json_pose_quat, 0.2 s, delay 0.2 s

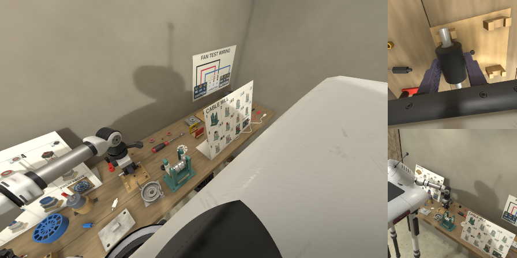R 681 -33 32, 0 0 -100, -100 -1 0, 40. Base. Camera 232 -54 608, 54 -48 -69, -66 -75 0
{"arm": {"position": [0.681, -0.033, 0.032], "rotation": [0.003, -0.709, 0.705, 0.001], "gripper": 0.040}, "base": [0.000, 0.000, 0.000]}

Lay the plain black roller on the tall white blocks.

{"arm": {"position": [0.680, -0.033, 0.056], "gripper": 0.031}}
